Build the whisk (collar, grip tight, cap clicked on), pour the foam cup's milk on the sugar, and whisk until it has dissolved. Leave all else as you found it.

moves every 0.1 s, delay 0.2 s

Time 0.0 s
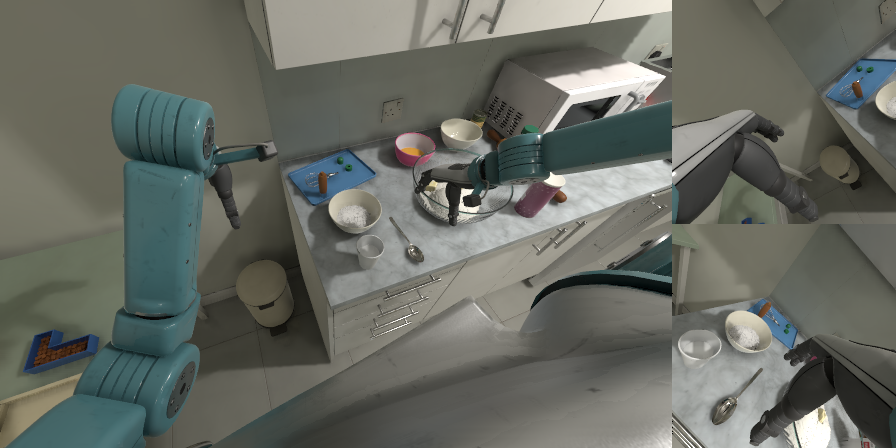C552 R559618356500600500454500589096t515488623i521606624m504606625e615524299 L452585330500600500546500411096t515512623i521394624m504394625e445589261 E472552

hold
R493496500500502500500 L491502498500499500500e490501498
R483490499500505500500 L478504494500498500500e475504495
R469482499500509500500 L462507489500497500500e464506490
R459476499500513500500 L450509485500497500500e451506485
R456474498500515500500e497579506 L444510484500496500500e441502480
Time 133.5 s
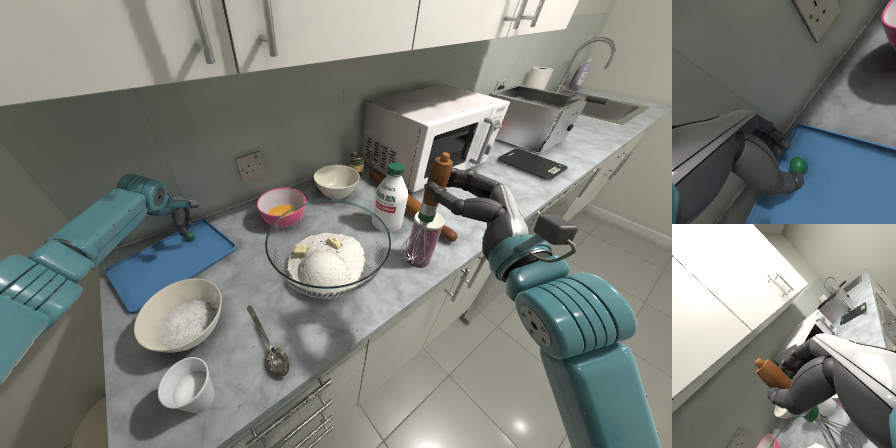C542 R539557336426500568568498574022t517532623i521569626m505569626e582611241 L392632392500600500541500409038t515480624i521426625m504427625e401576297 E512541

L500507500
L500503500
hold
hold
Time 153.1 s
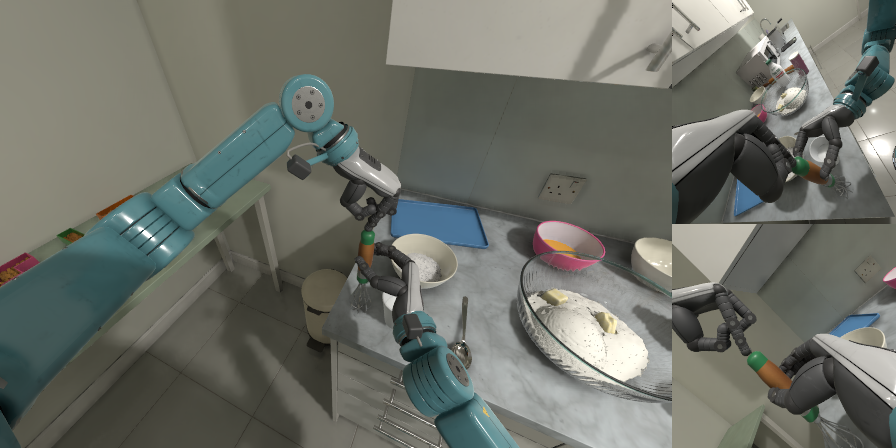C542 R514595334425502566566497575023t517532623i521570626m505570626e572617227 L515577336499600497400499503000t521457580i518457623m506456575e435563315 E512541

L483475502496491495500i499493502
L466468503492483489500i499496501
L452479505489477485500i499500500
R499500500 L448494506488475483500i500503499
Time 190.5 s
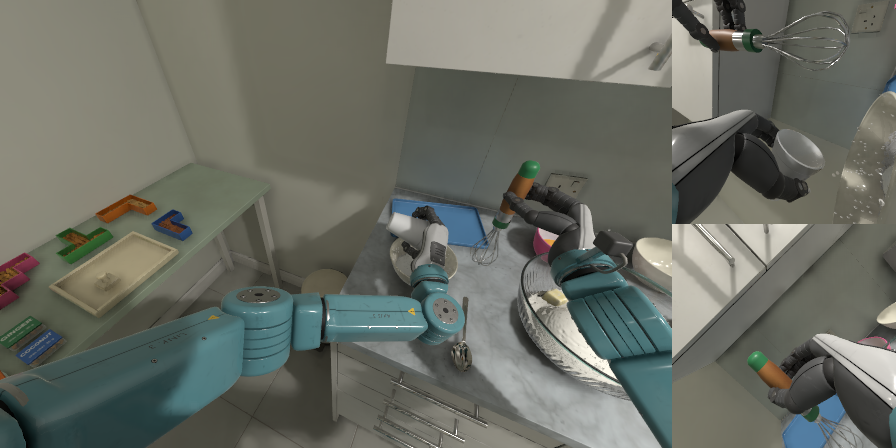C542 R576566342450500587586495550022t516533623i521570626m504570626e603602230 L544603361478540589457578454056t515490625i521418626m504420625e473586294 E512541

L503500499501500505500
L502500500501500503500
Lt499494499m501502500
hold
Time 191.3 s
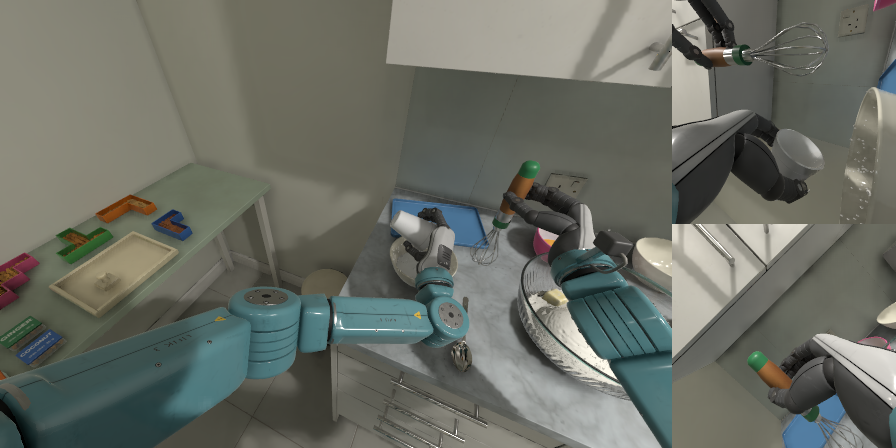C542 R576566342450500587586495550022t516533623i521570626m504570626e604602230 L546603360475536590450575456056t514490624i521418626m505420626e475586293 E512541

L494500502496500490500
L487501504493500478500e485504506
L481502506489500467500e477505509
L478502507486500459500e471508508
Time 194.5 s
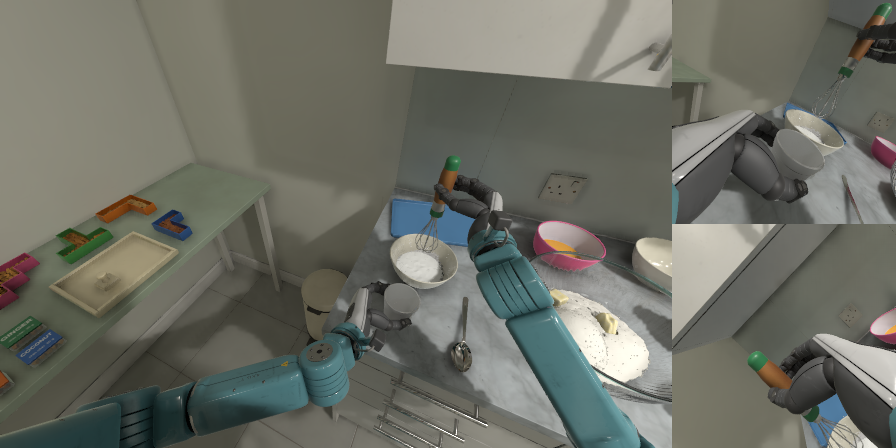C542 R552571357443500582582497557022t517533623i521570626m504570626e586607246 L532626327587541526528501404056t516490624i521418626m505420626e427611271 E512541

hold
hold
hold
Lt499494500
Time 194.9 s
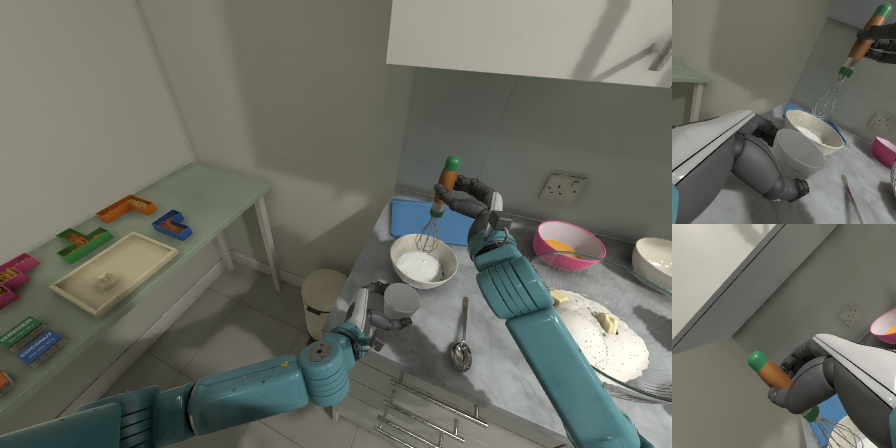C542 R552571357443500582582497557022t517533623i521570626m504570626e586607246 L532626327587541526528501404056t517490624i521418626m505420626e427611271 E512541

hold
hold
hold
hold
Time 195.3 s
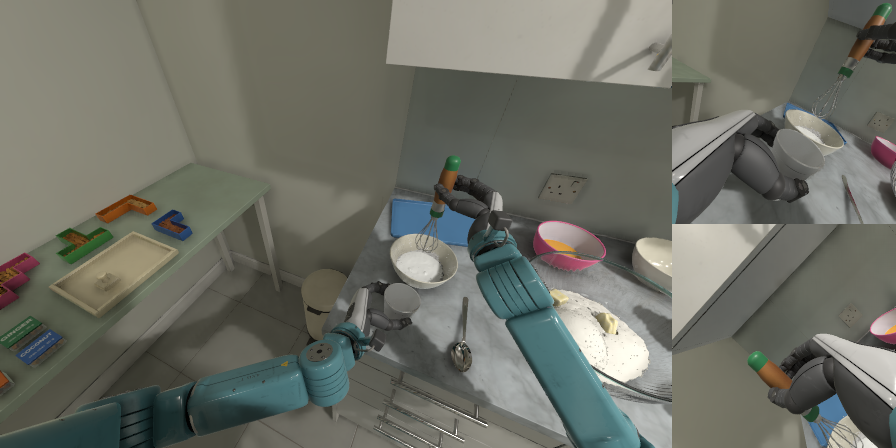C542 R552571357443500582582497557022t517533623i521570626m504570626e586607246 L532626327587541526528501404056t516490624i521418626m505420626e427611271 E512541

hold
hold
hold
hold
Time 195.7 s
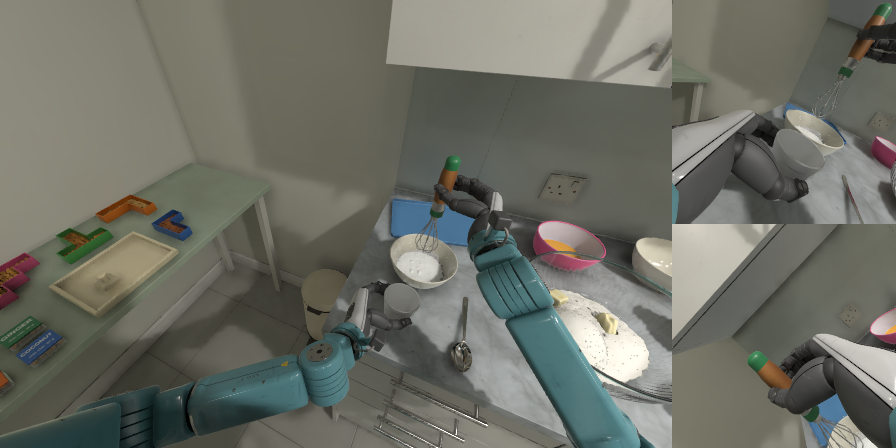C542 R552571357443500582582497557022t517533623i521570626m504570626e586607246 L532626327587541526528501404056t516490624i521418626m505420626e427611271 E512541

hold
hold
Rt502526489
hold
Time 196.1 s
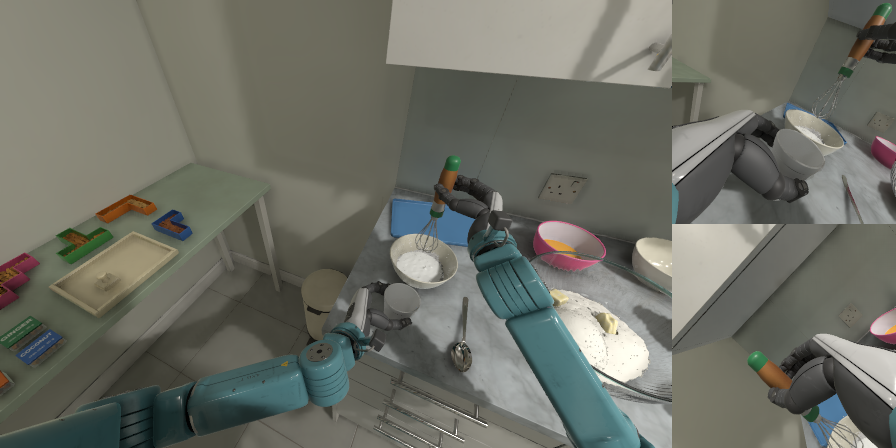C542 R552571357443500582582497557022t516533623i521570626m504570626e586607246 L532626327587541526528501404056t516490624i521418626m505420626e427611271 E512541

hold
hold
hold
hold
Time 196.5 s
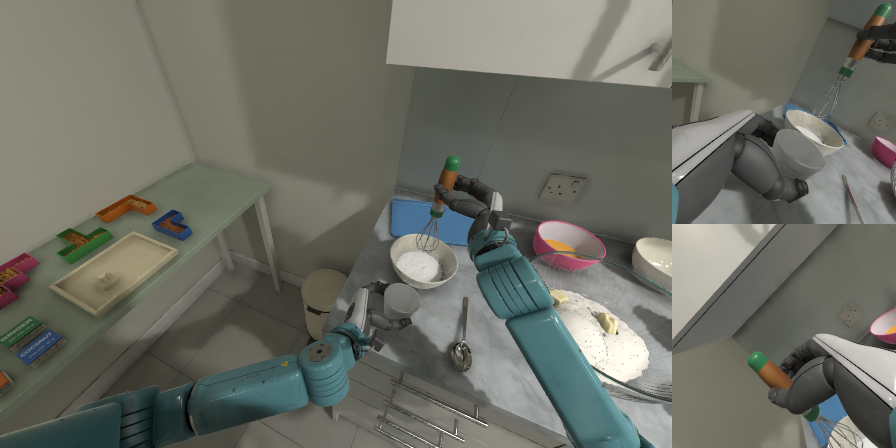C542 R552571357443500582582497557022t516533623i521570626m504570626e586607246 L532626327587541526528501404056t516490624i521418626m505420626e427611271 E512541

hold
hold
hold
hold
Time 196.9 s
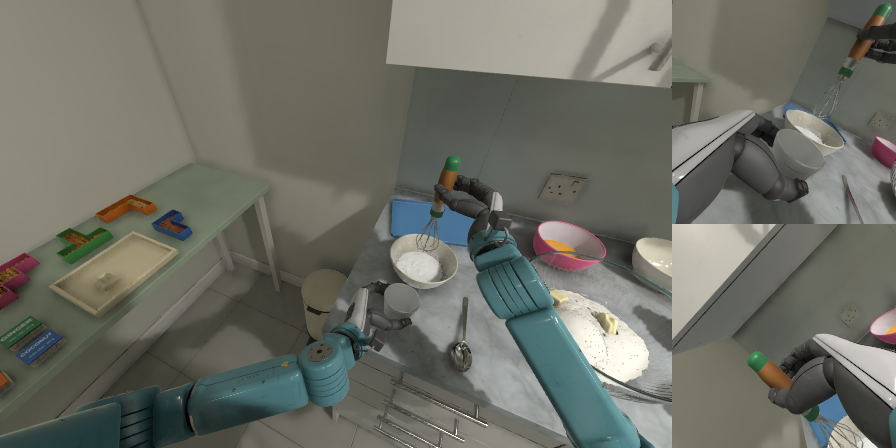C542 R552571357443500582582497557022t516533623i521570626m504570626e586607246 L532626327587541526528501404056t516490624i521418626m505420626e427611271 E512541

hold
hold
hold
R500506500 L500501500501500499500
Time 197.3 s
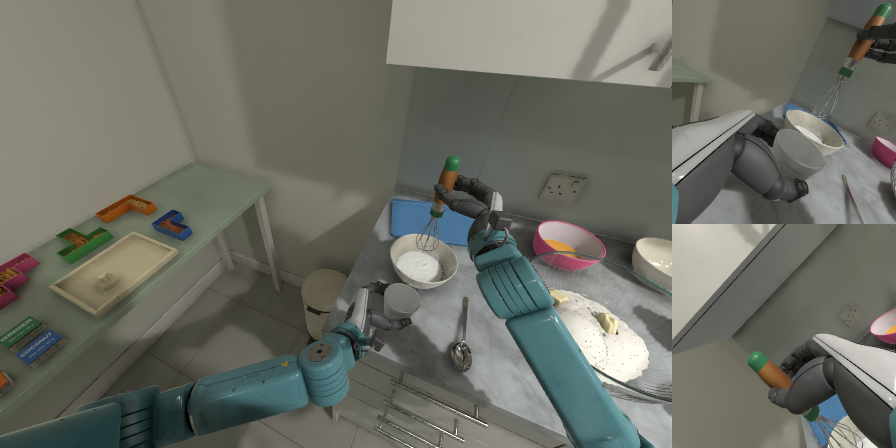C542 R552571357443500582582497557022t516533623i521570626m504570626e586607246 L532626327587541526528501404056t516490624i521418626m505420626e427611271 E512541

R500512500 L500502500501500498500
R500519500 L500503500501500497500
R500523500e495506490 L500502500502500497500
R500525500e494506490 L500502500501500497500
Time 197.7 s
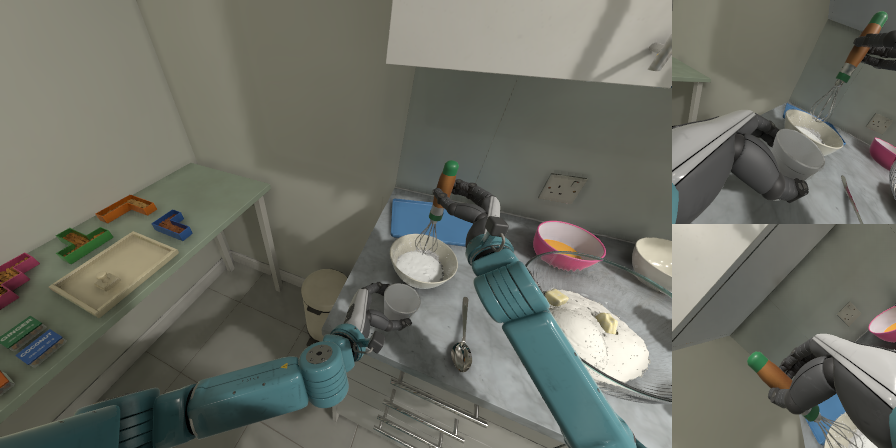C542 R552577357443501582582497557022t516533623i521570626m504570626e585609244 L532627327589538527528501404056t516490624i521418626m505420626e427612270 E512541

R500525500e492507490 L500502500501500498500
R500524500e490507490 L500502500
R500524500e490507491
R500519500e491505493 Lt498494500
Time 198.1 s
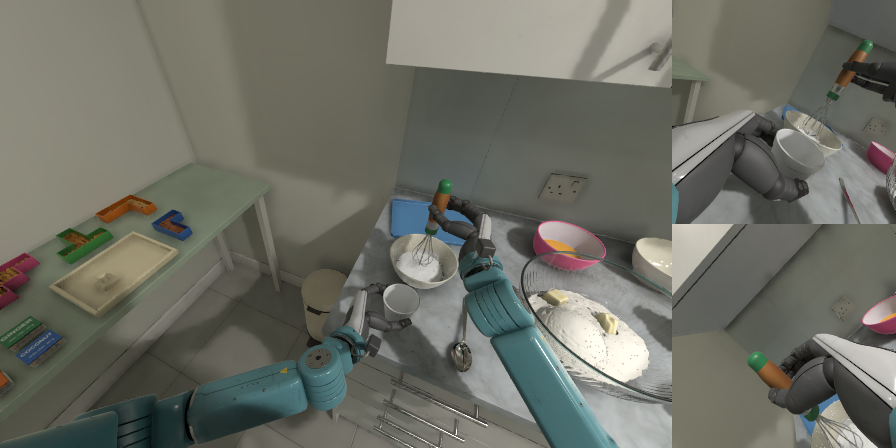C542 R552588357443500582582497557022t516533623i521570626m504570626e582611239 L532627327590535527528502404056t516490624i521418626m505420626e427612268 E512541

R500514500e493503495
R500507500e497501497
hold
hold
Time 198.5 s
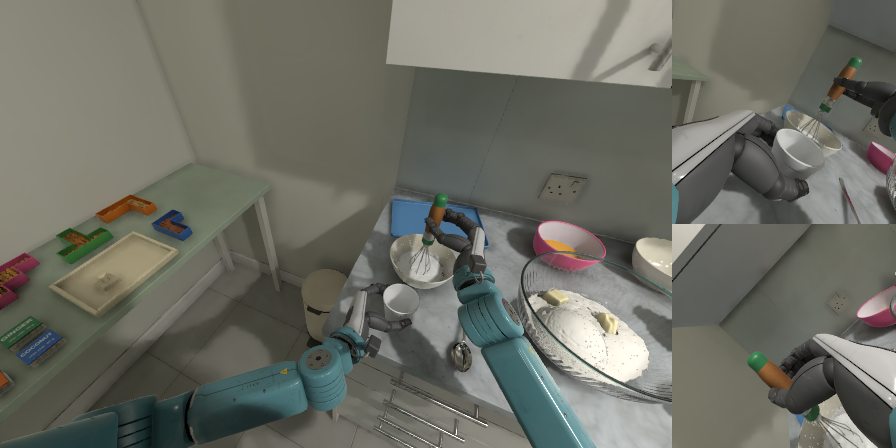C542 R552593357443500582582497557022t516533623i521570626m504570626e579613237 L532627327590535527528502404056t516490625i521418626m505420626e427612268 E512541

R500500500
hold
R501500504 Lt499496500i500502500m500502500
R505500515 Lt500499500i500501500m500501500
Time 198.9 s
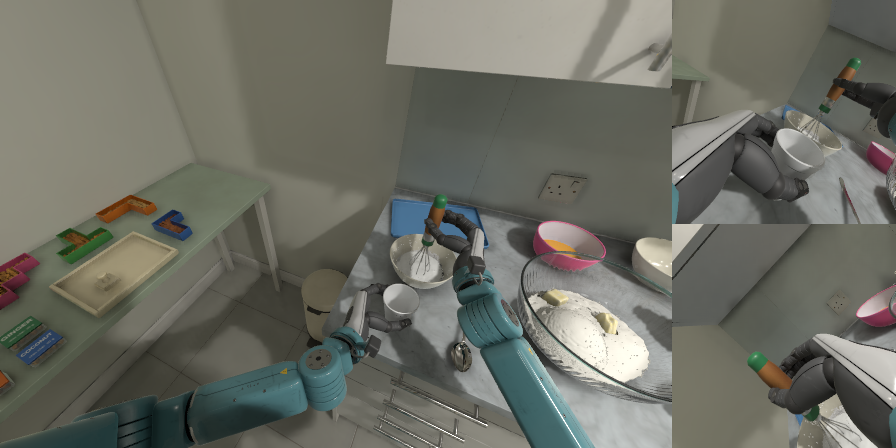C542 R552593357443500582582497557022t516533623i521570626m504570626e579613237 L532627327590535527528502404056t516490625i521418626m505420626e427612268 E512541

R510500514 Lt500501500i500499500m500499500
R518500494 Lt500502500i500498500m500498500
R515500474 Lt500502500i500497500m500497500
R492499468e501507474 Lt500503500i500497500m500497500
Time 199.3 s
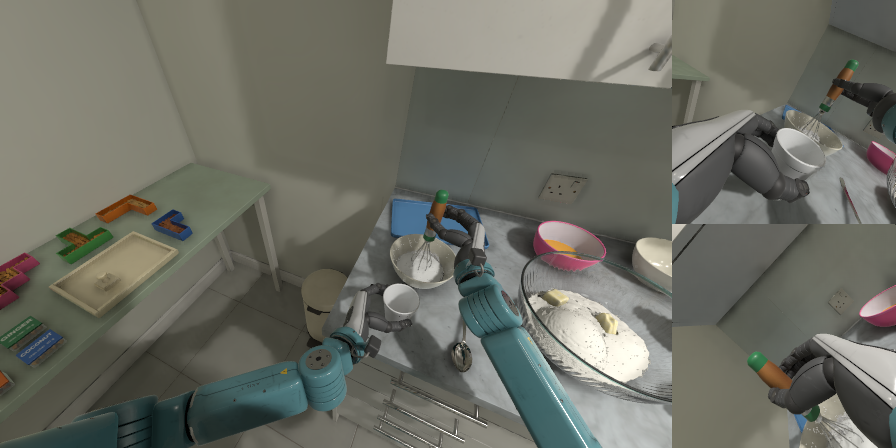C542 R556593359443501582582497557022t516533623i521570626m504570626e581612238 L532628327589536527528502404058t516491625i521417626m505419626e427612268 E512541

R469499481e482509488 Lt500507500i500493500m500491500
R463500509e471505513 Lt499512500i500488500m500486500
R477500531e477498529 Lt499512500i500487500m499486500
R506499536e497491531
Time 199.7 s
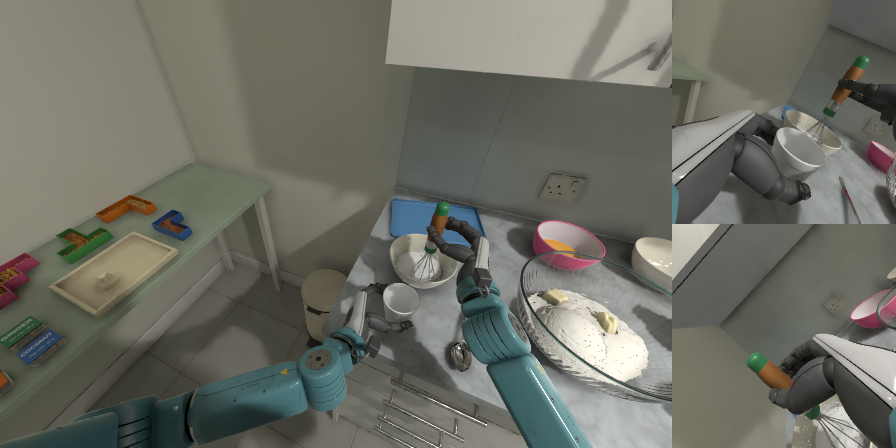C542 R548593353444501583582497556022t515533623i521570626m505570626e576614234 L532627327589535527528502404073t516498625i521409626m505410626e427612268 E512541

R529500523e517490517
R538500495e530494492
R526500472e526501473
R498499463e506507468
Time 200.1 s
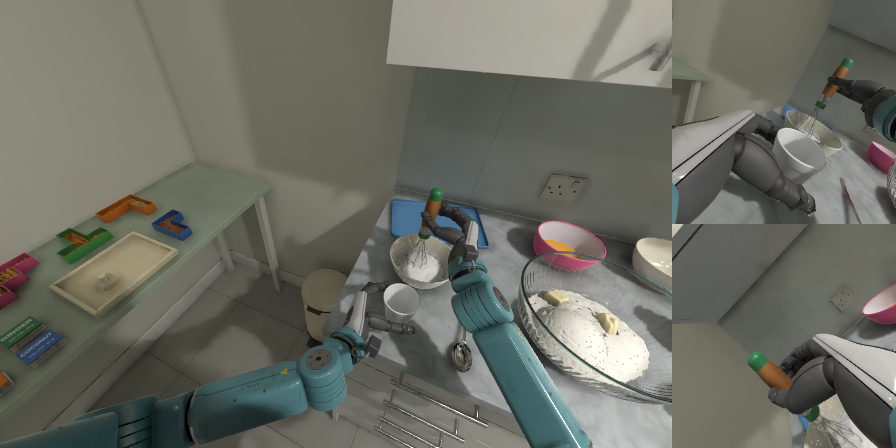C542 R555593361443500582582497557022t516533623i521570626m504570626e580611240 L532627327589536527528502404090t515506625i521400626m504401626e427612268 E512541

R474499474e485510480
R462499501e471507505
R471500525e473501525
R498500537e491493532
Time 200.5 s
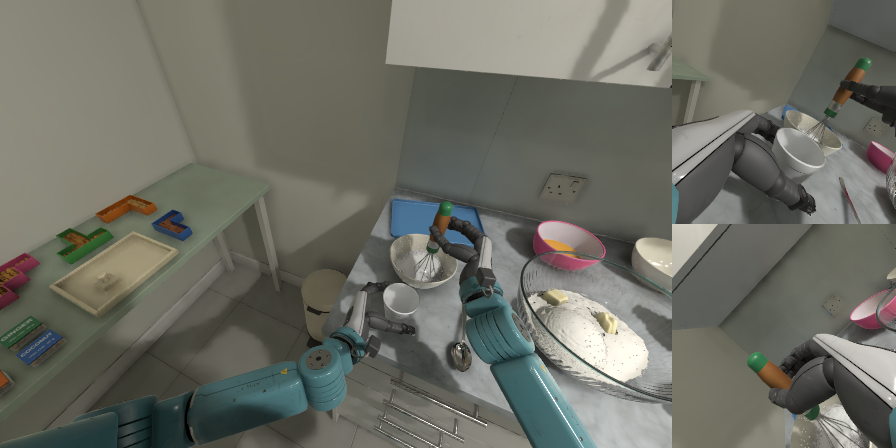C542 R549593352443501582582497557022t515533623i521570626m505570626e577614234 L532627327589535527528502404090t515506625i521400626m504401626e427612268 E512541

R522500528e511490523
R532499502e524494499
R525500479e524500479
R505500469e511505473
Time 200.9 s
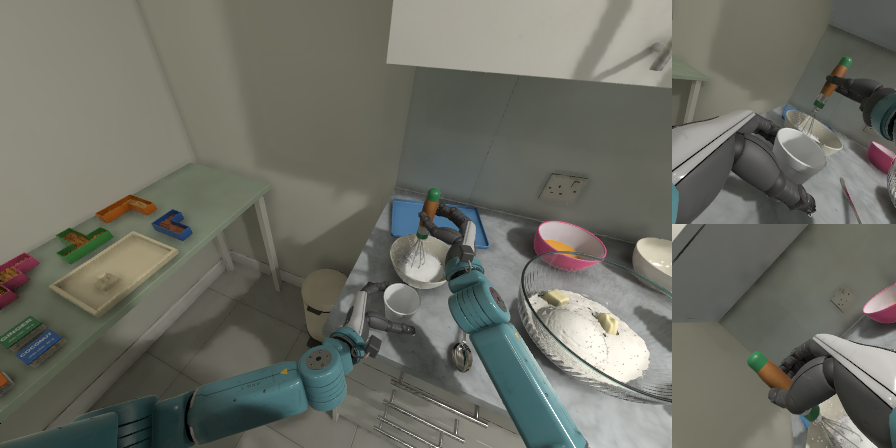C542 R553592362443500582582497557022t516533623i521570626m504570626e579612241 L532627327589536527528502404090t515506625i521400626m504401626e427612268 E512541

R486500476e495507481
R474500495e481506498
R477499513e479502514
R493500525e489496523
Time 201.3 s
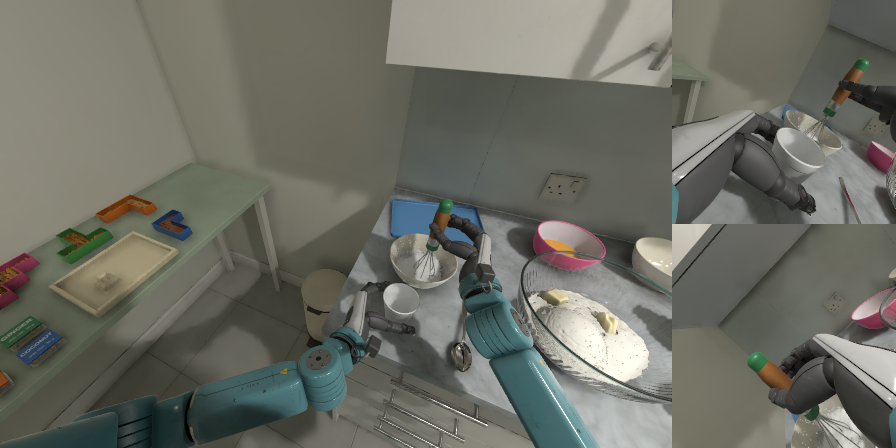C542 R551592353443500582582497557022t516533623i521570626m504570626e578614234 L532627327589535527528502404090t515506625i521400626m504401626e427612268 E512541

R512500524e505492520
R530499511t504526489e521492506
R532499491e526496489
R513500470e516503473
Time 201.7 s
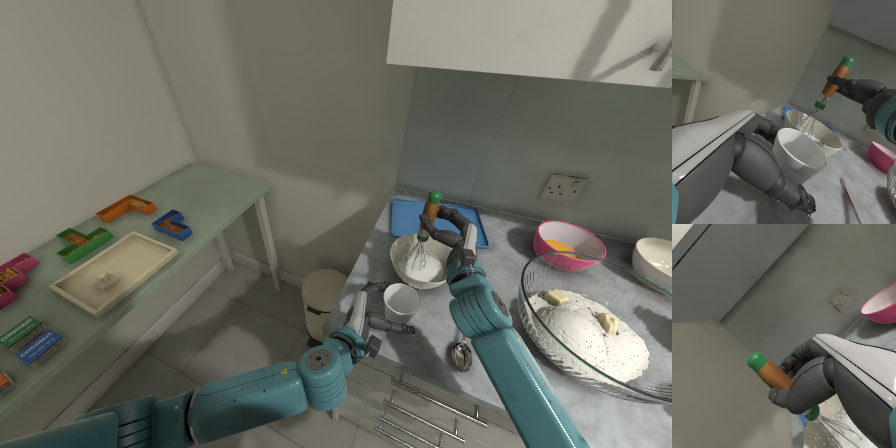C542 R556592361443500582582497557022t516533623i521570626m504570626e579612241 L532627327589536527528502404090t515506625i521400626m504401626e427612268 E512541

R487500466e497508472
R466500484e477509491
R464500510e470506513
R482500533e479497531
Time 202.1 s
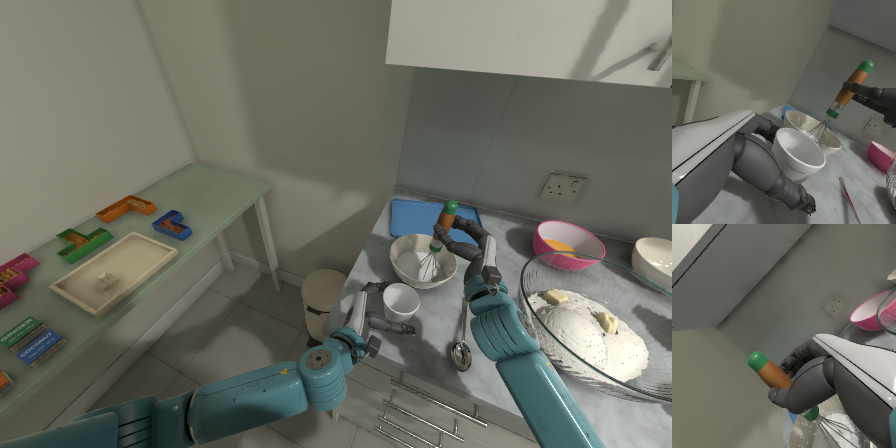C542 R549593352443500582582497557022t516533623i521570626m505570626e579614233 L532627327589535527528502404090t515506625i521400626m504401626e427612268 E512541

R507500536e498491531
R531499519e520490514
R538500494e530494492
R523499470e524501472
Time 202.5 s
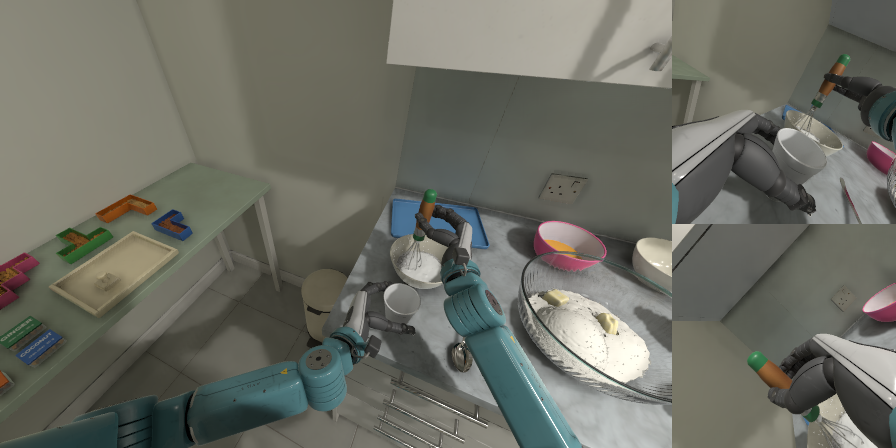C542 R554593362443500582582497557022t517533623i521570626m504570626e577612242 L532627327589536527528502404090t515506625i521400626m504401626e427612268 E512541

R497500463e505507468
R471500477e482510484
R462499502e470508506
R474499528e475500527
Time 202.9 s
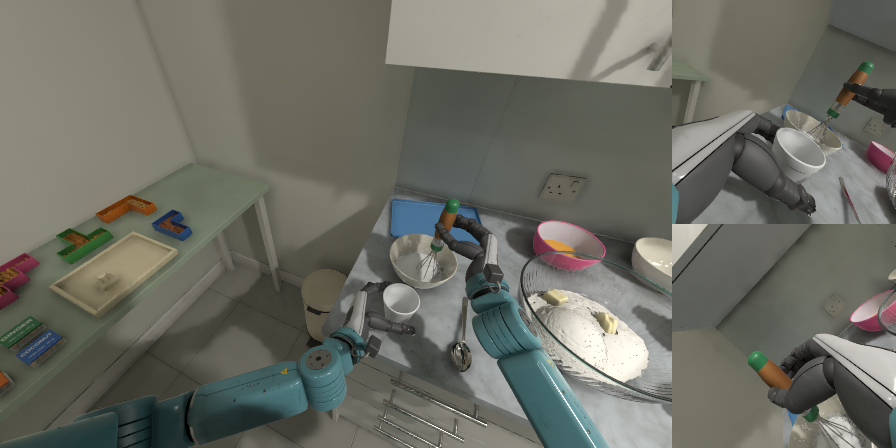C542 R550593352443500582582497557022t517533623i521570626m504570626e580614232 L532627327589536527528502404090t515506625i521400626m504401626e427612268 E512541

R498500536e492493531
R523500521e514491516
R533500498e526494496
R524499479e523500479
